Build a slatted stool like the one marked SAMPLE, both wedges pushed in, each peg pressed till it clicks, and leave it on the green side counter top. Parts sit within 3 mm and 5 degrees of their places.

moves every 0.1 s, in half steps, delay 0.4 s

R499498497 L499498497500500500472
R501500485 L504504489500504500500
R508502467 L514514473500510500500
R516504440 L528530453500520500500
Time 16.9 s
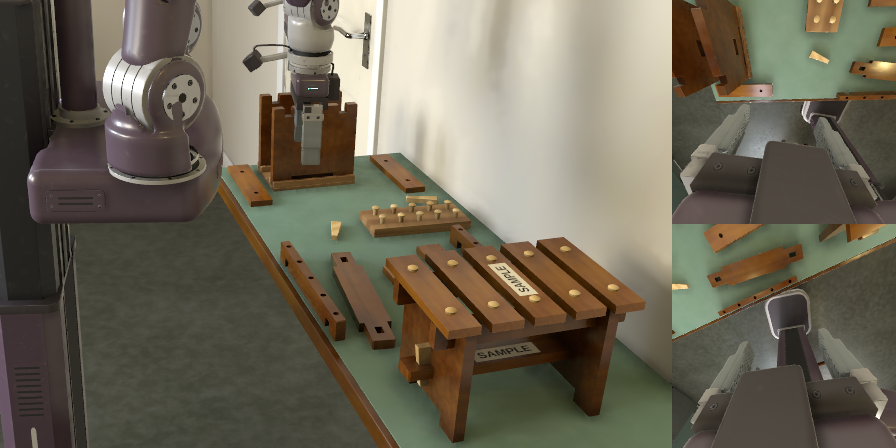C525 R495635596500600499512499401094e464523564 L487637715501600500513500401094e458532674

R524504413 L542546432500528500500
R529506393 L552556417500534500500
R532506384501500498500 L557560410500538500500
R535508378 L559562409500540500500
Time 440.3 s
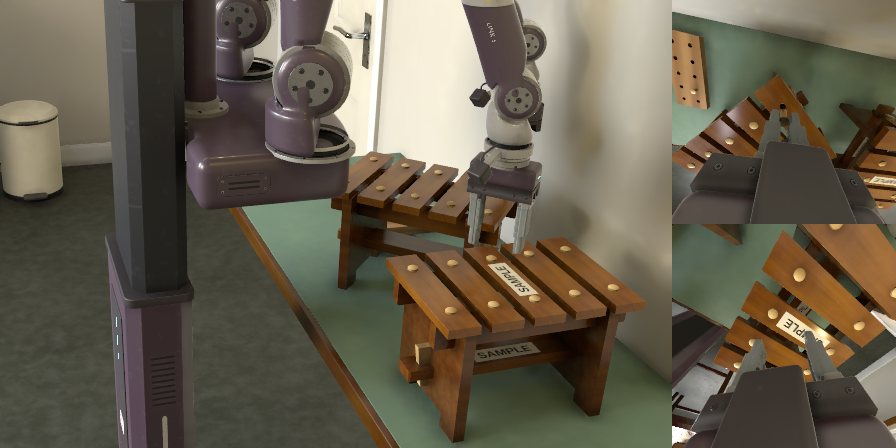C525 R565654558500600500590500457057e530537561 L586654640501600498533498406014e530556647

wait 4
L497500501
L497504501
L497508501
L499508502
L499508504
L497508503
L496510500
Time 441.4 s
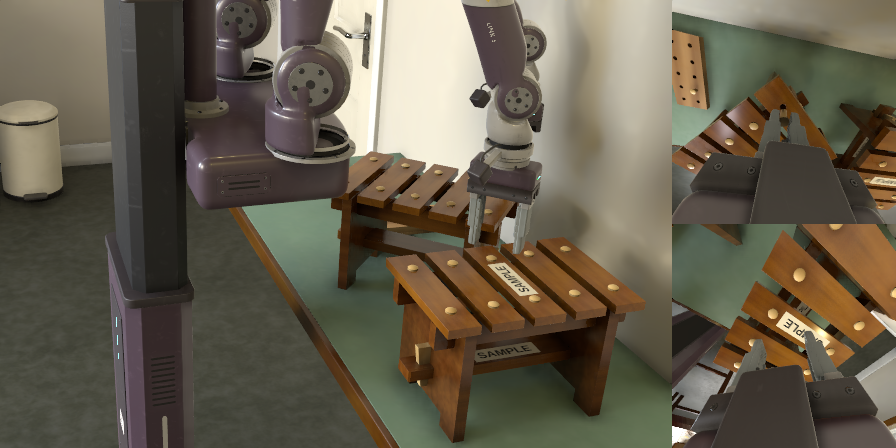C525 R566654558500600500590500457057e530537561 L586655641501600498533498406014e530557647

L496510500
L497508501
L499508502
L500508500
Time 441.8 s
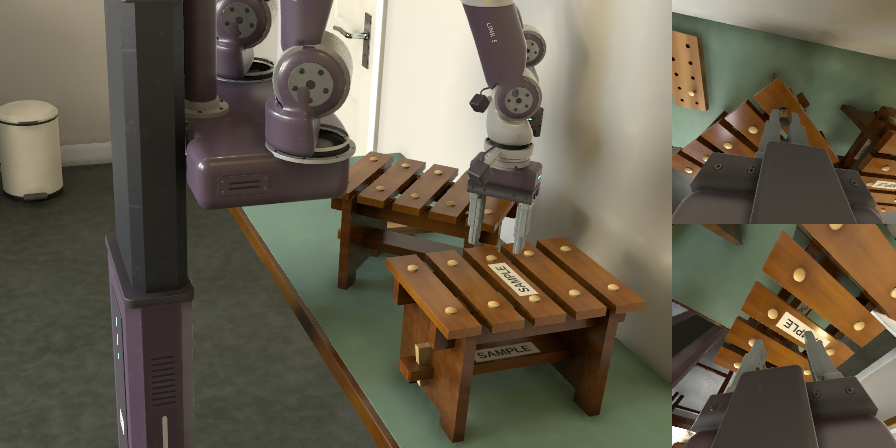C525 R566654558500600500590500457057e530537561 L586657641501600498533498406014e530558647

L498508499
L498510499
L498512499
L497512501
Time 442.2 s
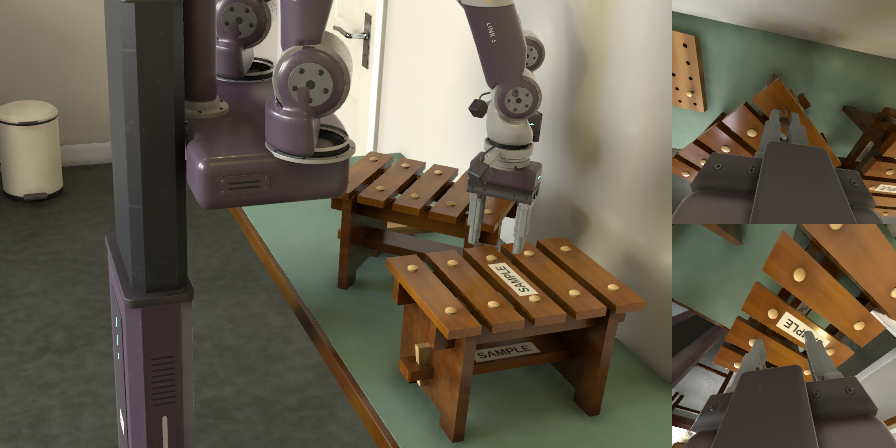C525 R566654558500600500590500457057e530537561 L586660641501600498533498406014e531559647

hold
hold
L497498501
hold
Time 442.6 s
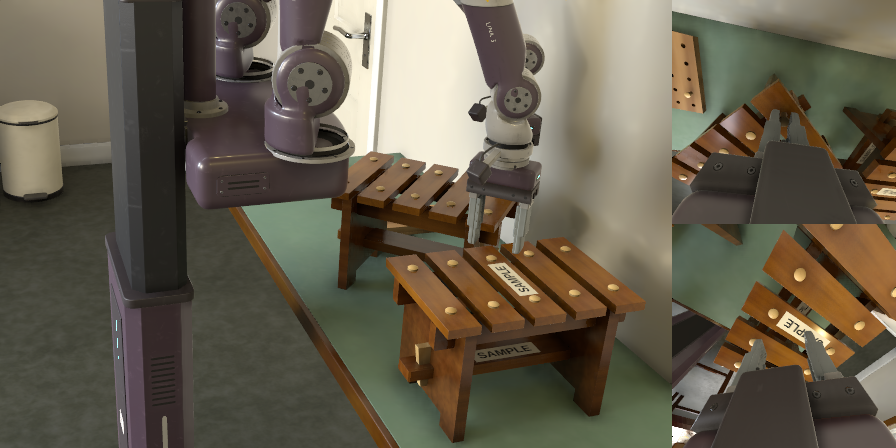C525 R565654558500600500590500457057e530537561 L586661641501600498533498406014e532561647

hold
hold
L497498501500500500510
L497498501500500500508
hold
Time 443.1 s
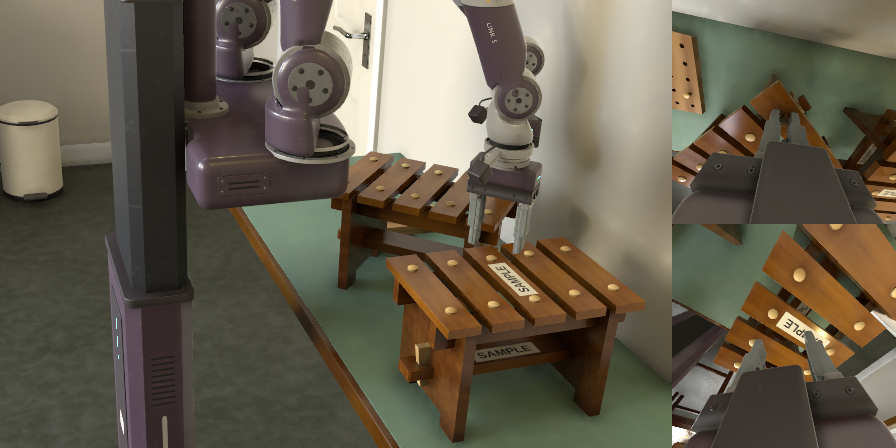C525 R566654558500600500590500457057e530537561 L586662641501600498533498406014e532561647

L498494499
L498488499
L497484501502500501500
L497484501
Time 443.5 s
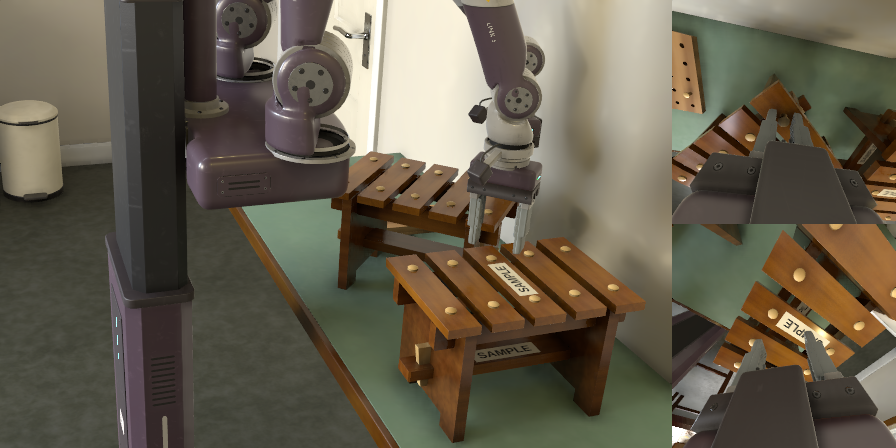C525 R566654558500600500590500457057e530537561 L586662641501600498533498406022e532561647

L497488501
hold
hold
L497498501500500500478
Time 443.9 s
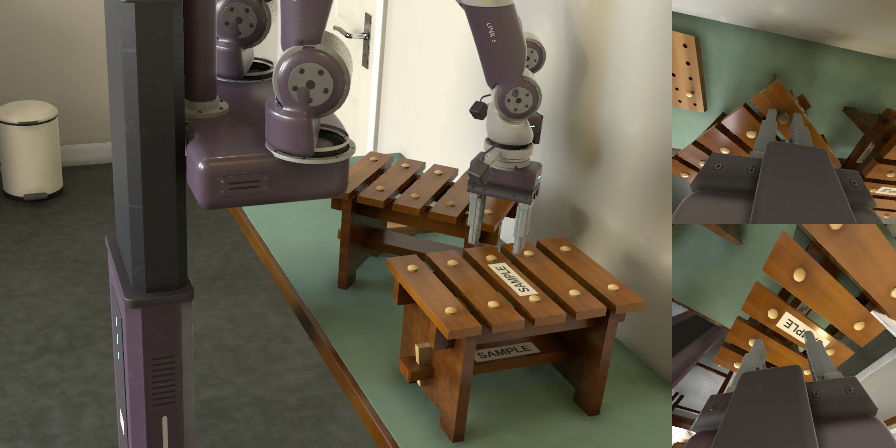C525 R566654558500600500590500457057e530537561 L586660641501600499533499406022e532560647

hold
hold
hold
L498500499
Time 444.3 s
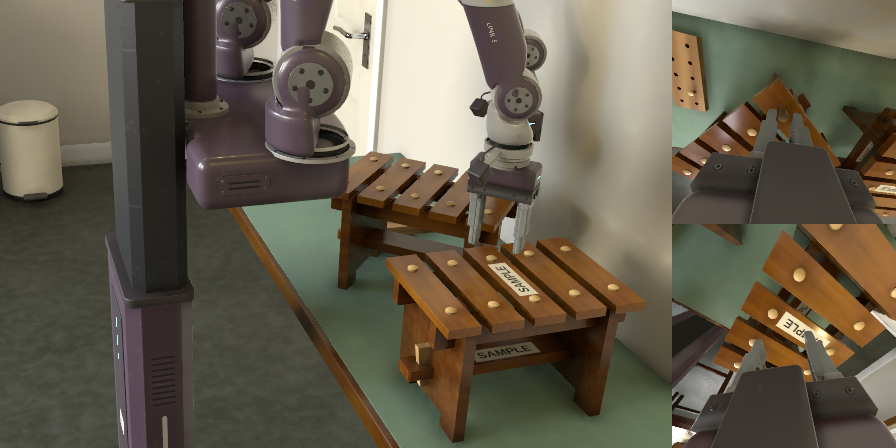C525 R566654558500600500590500457057e530537561 L586659641500600499533499406022e531559647

L498508499
L497514501
L497516501
L495522502
L495526502
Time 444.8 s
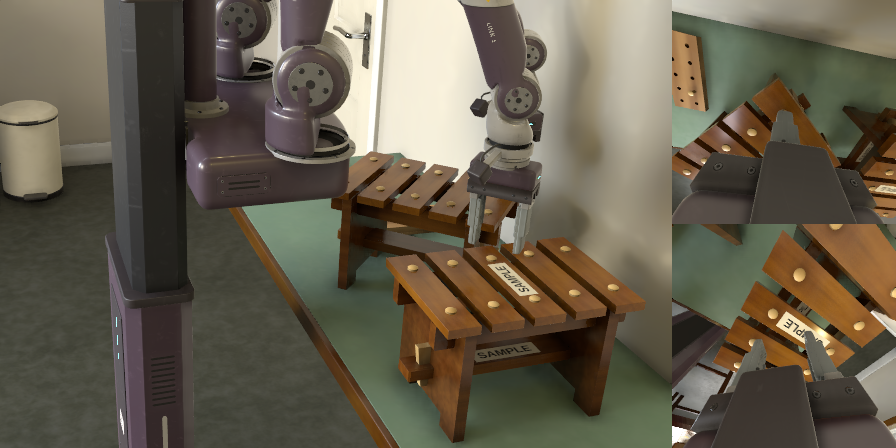C525 R565654558500600500590500457057e530537561 L587659641500600499533499406000e531559646

L497526503
L497520501
hold
hold
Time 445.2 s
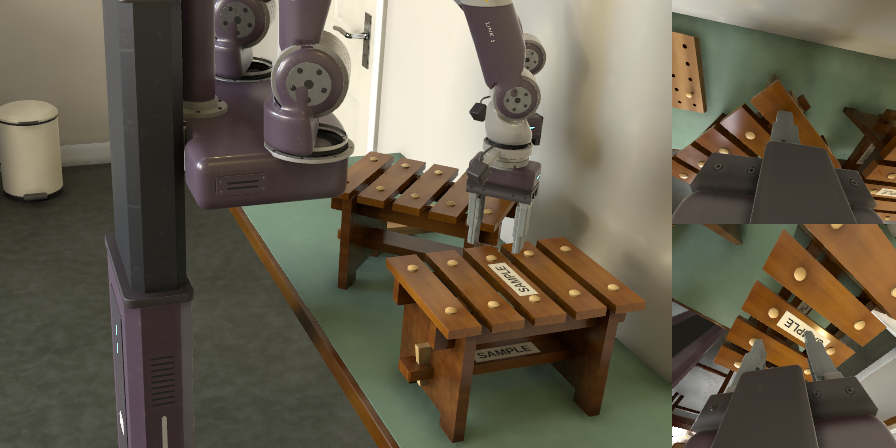C525 R565654558500600500590500457057e530537561 L587661641501600499533499406000e532561646

hold
L494496504
L491480507500502500500
L483472523500506500500
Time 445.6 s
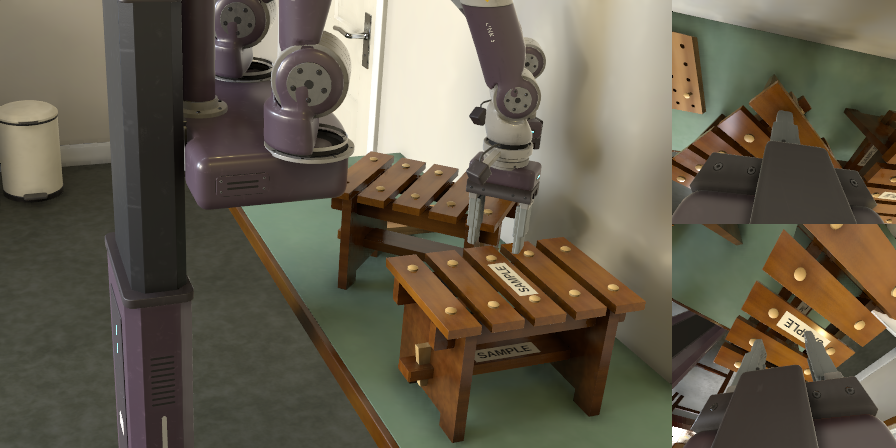C525 R565654558500600500590500457057e530537561 L587662641501600499533499406000e533562646

L465472542502510501500
L448482566502516501500
L435492583500522500530
L429498593499524502500
L428500597501526503500
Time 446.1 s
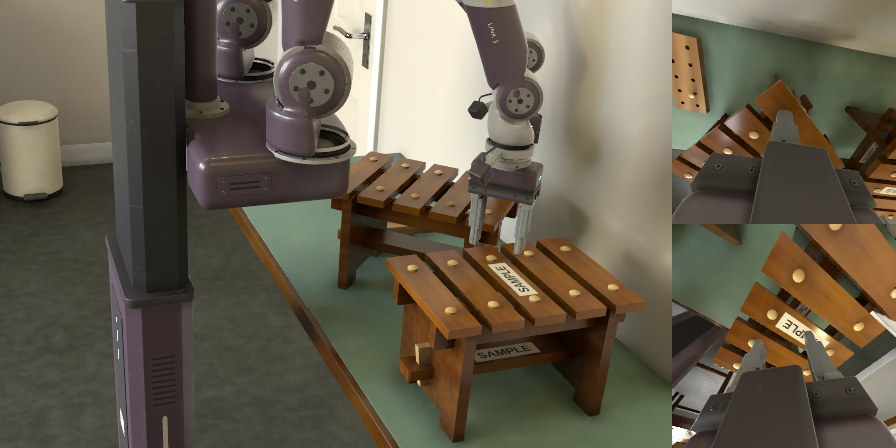C525 R566655558500600500590500457057e530537561 L585660643500600499531499405000e531559648

L428506597501526503500
L427514592499526502500
L434538584500528500500
L442564575502528501500
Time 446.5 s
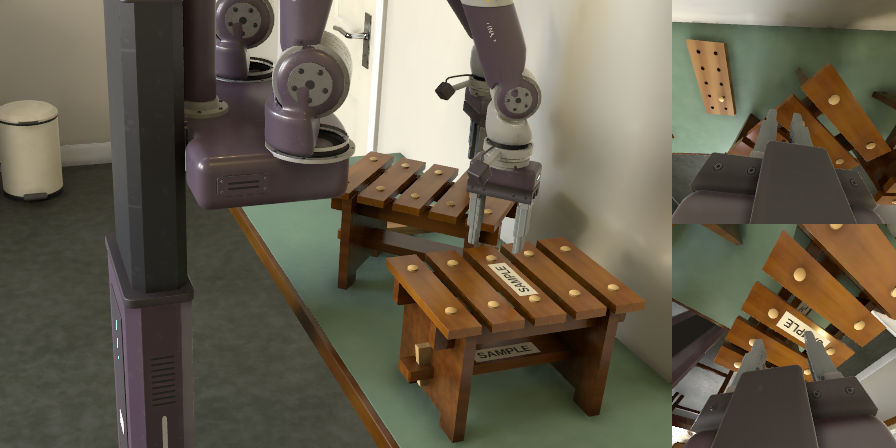C525 R565654558500600500590500457057e530537561 L573658659501600499517499401030e524551657

L452588561502526501500
L463598548502526501500
L465602542502526501500
L466598539501524498500
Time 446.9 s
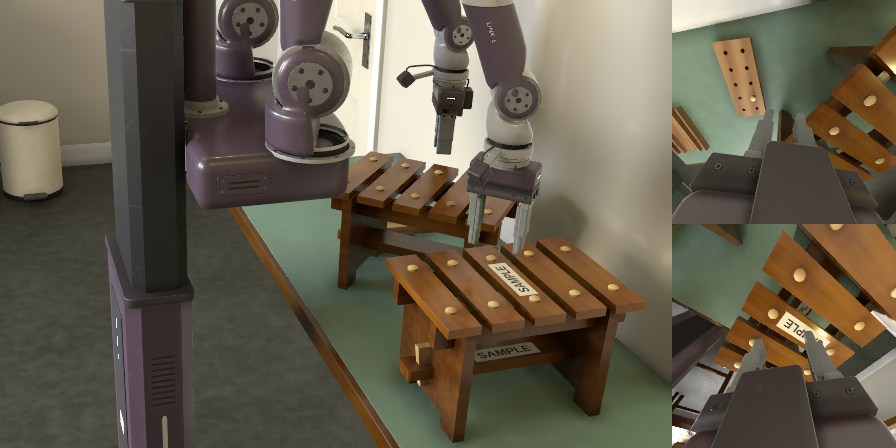C525 R565654558500600500590500457057e530537561 L559662679501600499497499400030e519549668

L472586534501520498500
L477570528503516499500
L482550519503512499500
L489534513501508496500
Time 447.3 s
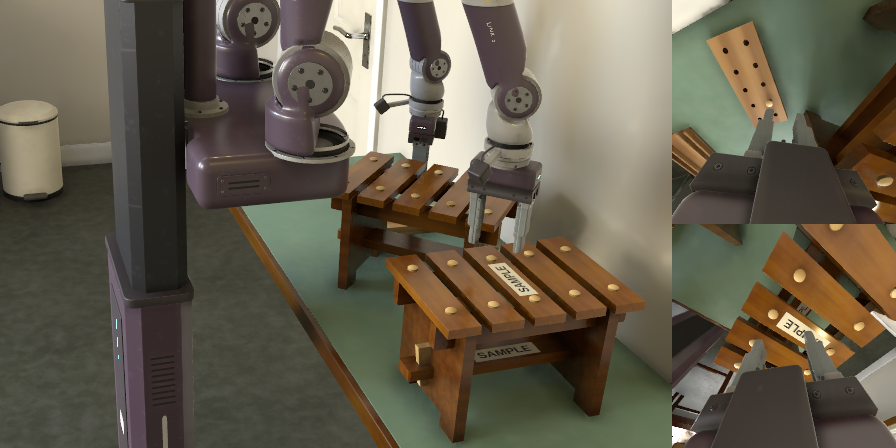C525 R566654558500600500590500457057e530537561 L551682691499600499478499403030e522563679

L493516506
L497504503
hold
hold
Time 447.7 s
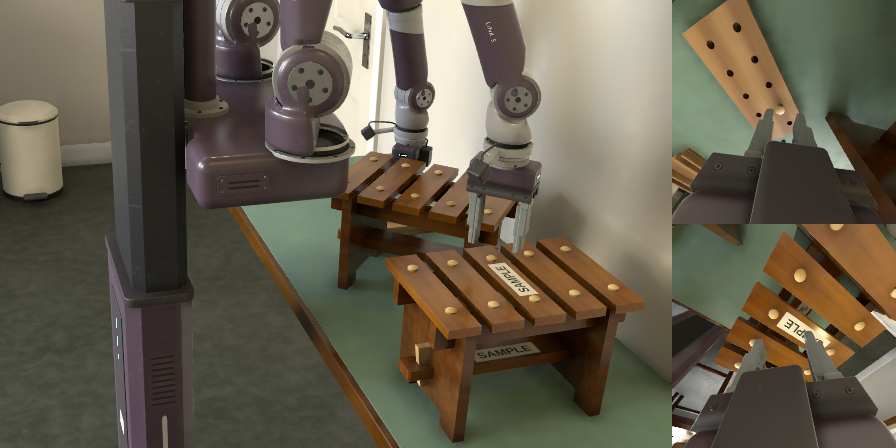C525 R565654558500600500590500457057e530537561 L546698697500600499466499406030e524575685

hold
hold
hold
hold
hold
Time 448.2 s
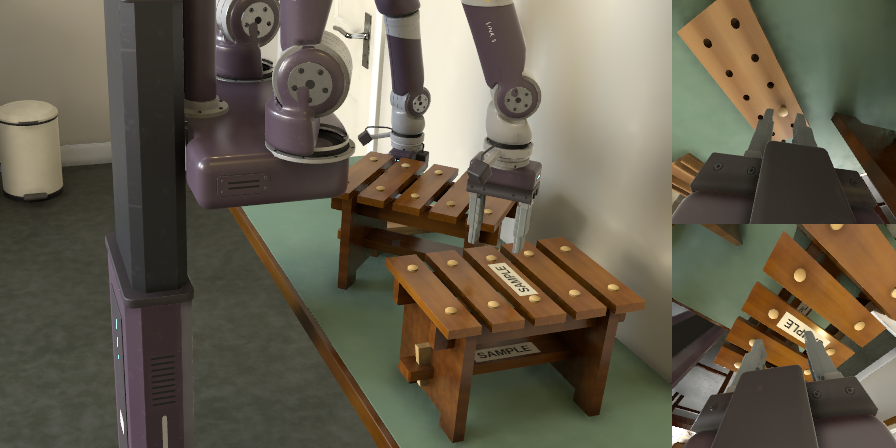C525 R565654558500600500590500457057e530537561 L545700698501600500464500407030e524577686

L500508500
L499518502
L499522502
L500520500
L498516499
L498512499
L498506499
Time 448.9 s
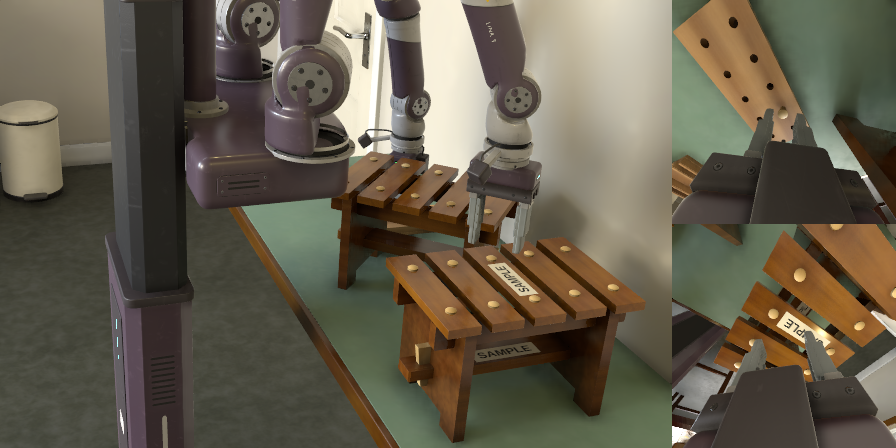C525 R565654558500600500590500457057e530537561 L545702698501600500464500407030e524579687

L498502499
hold
L498498499500500500470
hold
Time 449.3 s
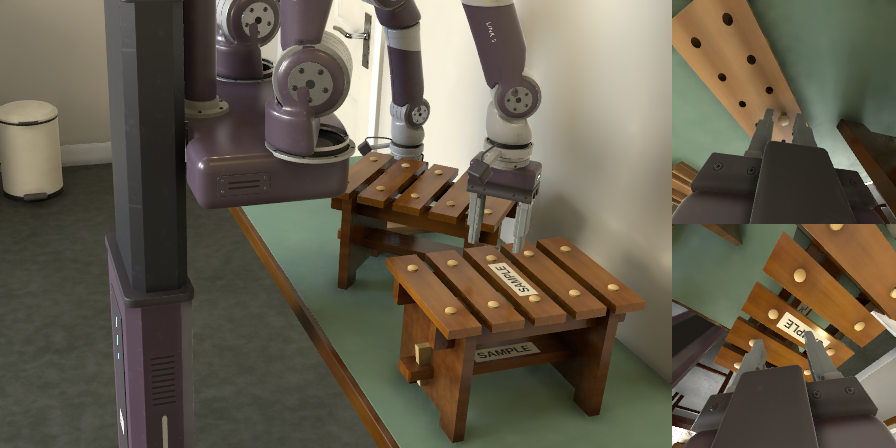C525 R565654558500600500590500457057e530537561 L546706698501600500464500407030e525583687

hold
hold
hold
L500492500
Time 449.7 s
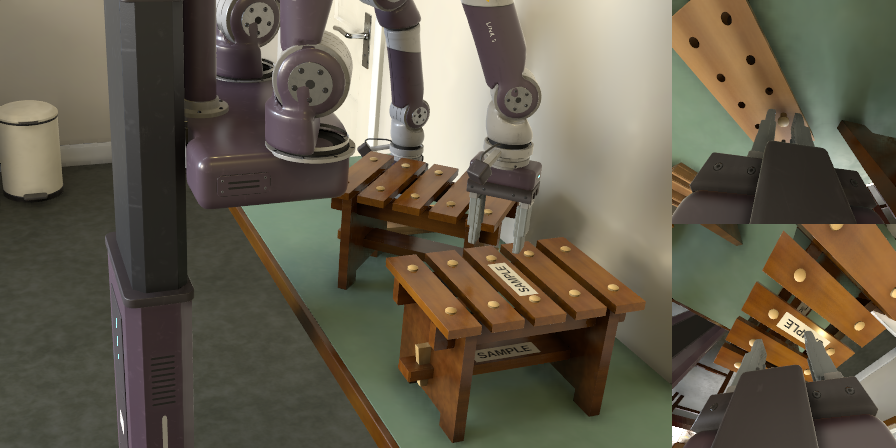C525 R565654558500600500590500457057e530537561 L546707698501600500464500407015e525583687

L498482499
L498474499
L498470499
L498468499
L497470501
L497480501
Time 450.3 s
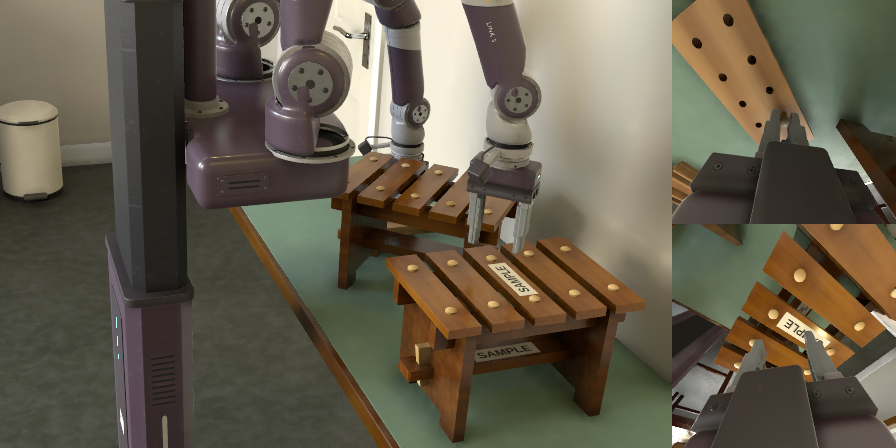C525 R565654558500600500590500457057e530537561 L546705698501600500464500407014e524582687

hold
hold
hold
L496480492502504501500
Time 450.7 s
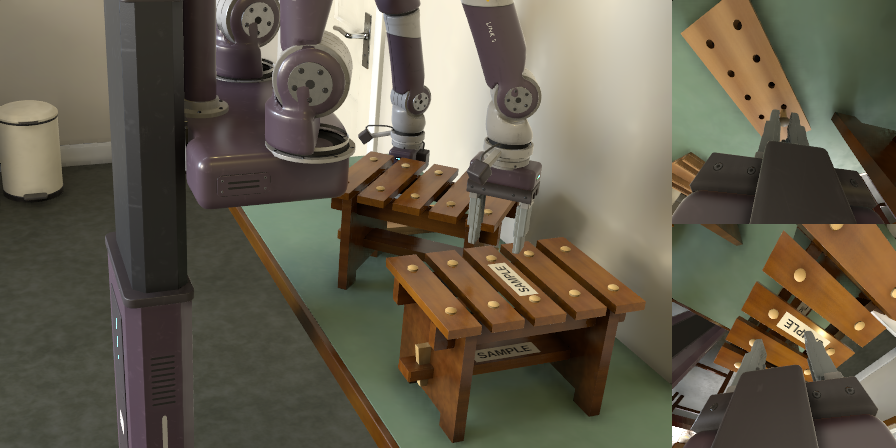C525 R565654558500600500590500457057e530537561 L545699698501600500464500407014e523576686

L491458484501510503500
L484432475499514502500
L478410466499520502500
L477394459499524502500
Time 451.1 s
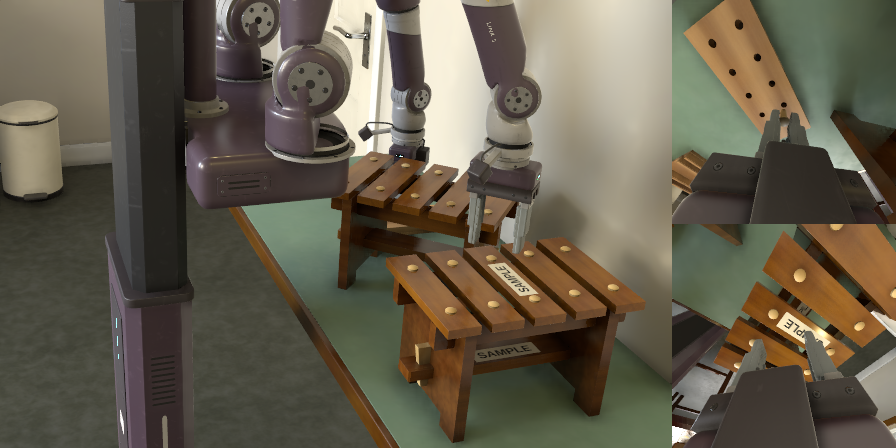C525 R566654558500600500590500457057e530537561 L545697698501600500464500407014e523575686

L476386457499524502500
L474386456497526501500
L471390451497526501500
L462406435499528502500
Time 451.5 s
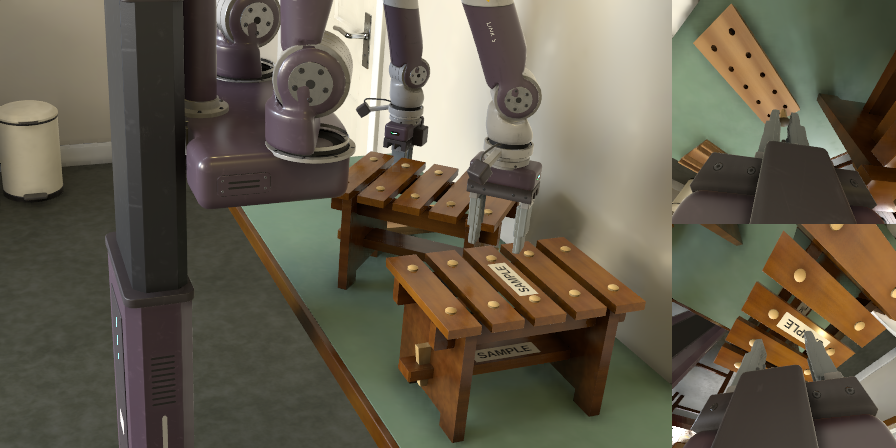C525 R565654558500600500590500457057e530537561 L542681692500600501453501412014e520562681

L452426416499530504500
L444458403497528503500
L439486394497526501500
L438504392497526501500
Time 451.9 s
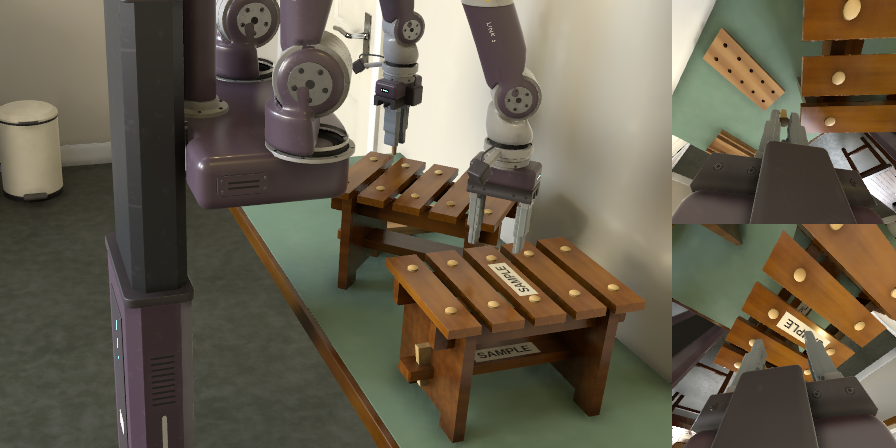C525 R565654558500600500590500457057e530537561 L537658682501600501437502422014e508541671

L441512395497526501500e487494448
L447516408497522501500e497500452
L456516424496518500500e499504461
L467514445493514502500
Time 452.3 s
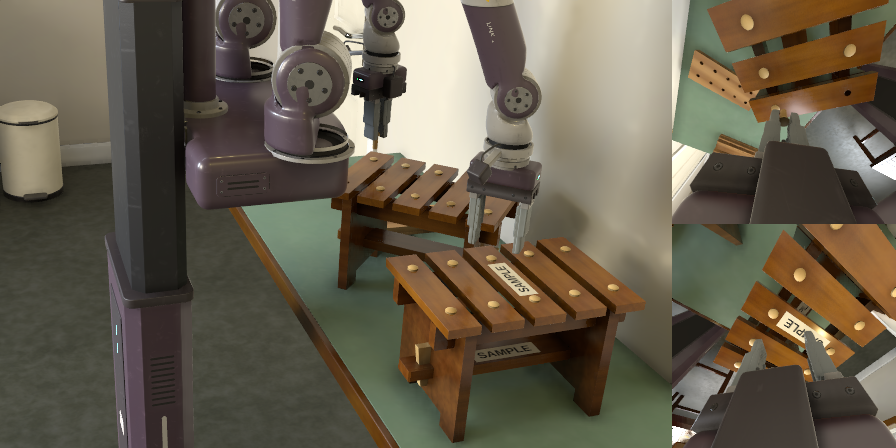C525 R565654558500600500590500457057e530537561 L525650661501600502423502437014e496531658

L477510464492508504500
L488504481495504502500
hold
hold
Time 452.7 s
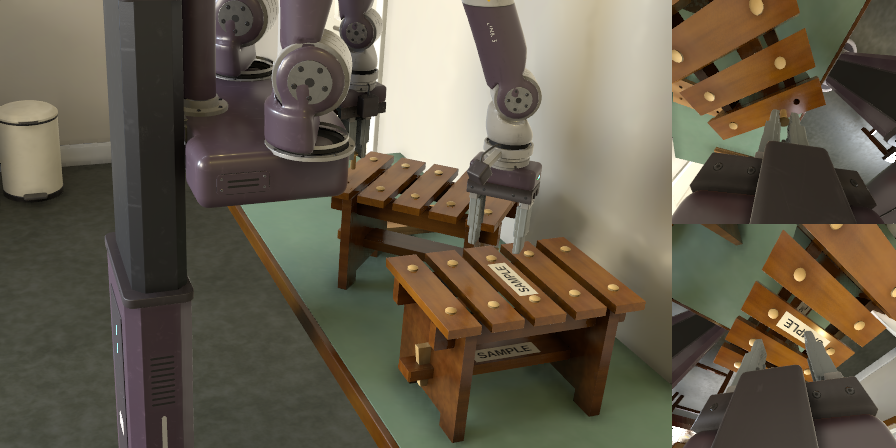C525 R565654558500600500590500457057e531536561 L515654643501600501414501449014e494530647

hold
hold
hold
hold
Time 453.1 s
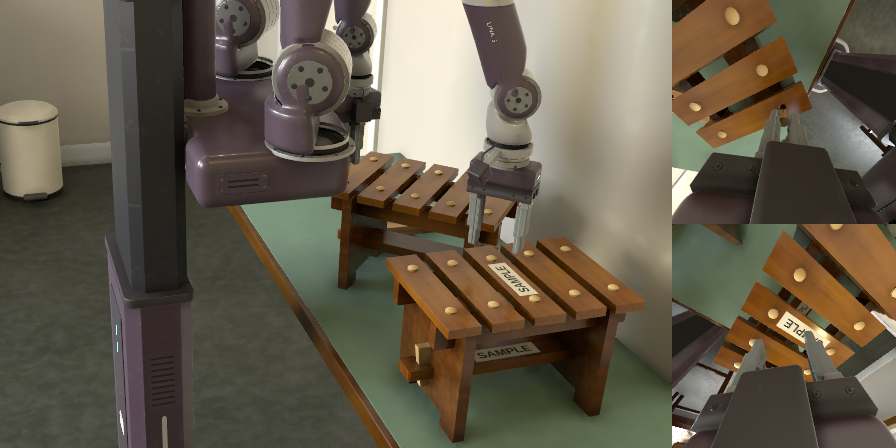C525 R565654558500600500590500457057e531536561 L513655639499600498412498452014e494531645

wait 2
L497502501
L498506499
L500508500
L500508500
L499510502
L497510501
L497508501
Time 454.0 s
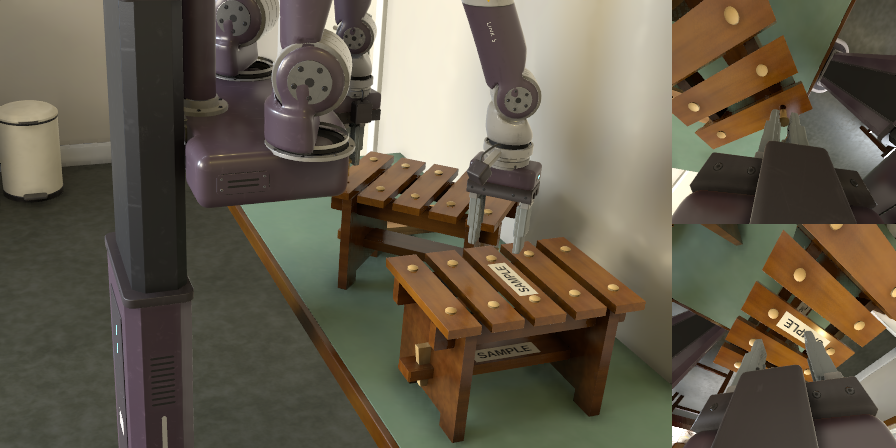C525 R565654558500600500590500457057e531536561 L513655639499600498412498452014e494531645

L500508500
L500510500
L497510501
L497510501
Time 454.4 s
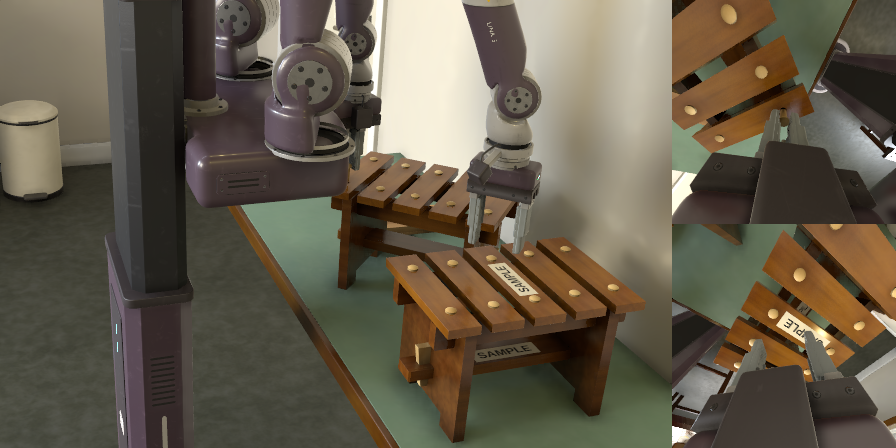C525 R565654558500600500590500457057e531536561 L513658639499600498412498452014e496533644

L500508500
L498510499
L498512499
L497510501
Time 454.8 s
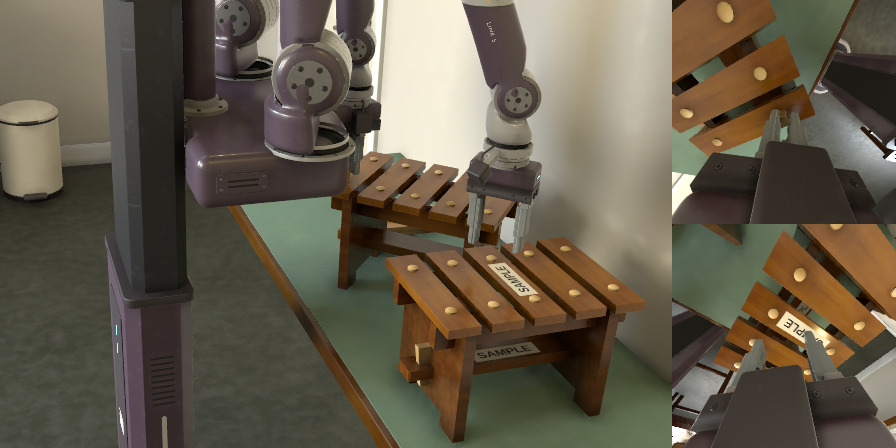C525 R565654558500600500590500457057e531536561 L513660639499600498412498452014e498535644

hold
hold
L497498501
hold
